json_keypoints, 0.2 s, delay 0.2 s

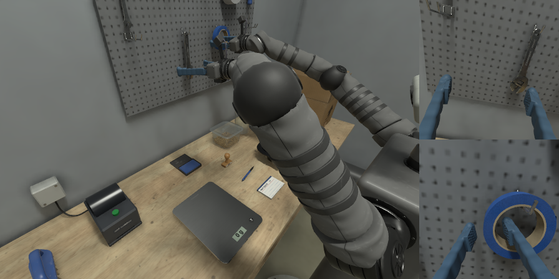R 895 -126 1474, 99 12 -5, 13 -96 26, 46. L 720 147 1421, 98 12 -14, 12 -99 2, 124. Camera 82 599 1612, 64 -53 -56, -64 -77 0
{"right": {"points": [775.6, -140.9, 1480.8, 890.3, -95.0, 1466.0, 898.8, -157.9, 1482.8]}, "left": {"points": [601.9, 133.4, 1437.8, 728.6, 75.9, 1422.3, 711.2, 218.9, 1419.5]}}

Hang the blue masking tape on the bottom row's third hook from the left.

{"right": {"points": [740.0, -145.7, 1483.1, 854.4, -99.8, 1466.0, 863.3, -162.7, 1482.6]}}
